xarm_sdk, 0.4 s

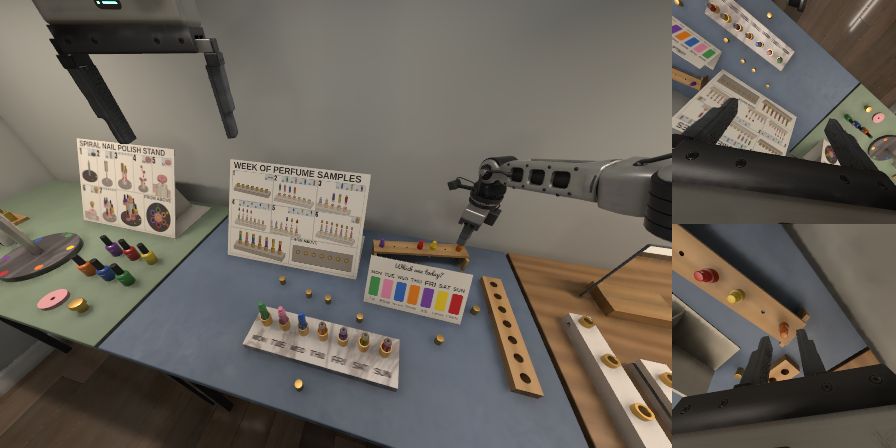R 525 -450 106, 0 0 -100, 61 -79 0, 32. L 431 130 462, 0 0 -100, 0 100 0, 110. Base. Camera 124 -13 548, 76 -12 -64, -16 -99 0
right.set_servo_cartesian([525.0, -449.6, 106.2, 179.9, -0.1, 37.5])
right.set_gripper_position(246)
left.set_servo_cartesian([430.9, 130.3, 462.1, 180.0, 0.0, -180.0])
left.set_gripper_position(850)
base.move(0.0, 0.0, 0.0)

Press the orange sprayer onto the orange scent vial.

right.set_servo_cartesian([524.7, -450.5, 79.9, 179.8, -0.1, 37.5])
left.set_servo_cartesian([430.8, 130.3, 462.1, 180.0, 0.0, -180.0])
base.move(-0.1, 0.0, 0.0)
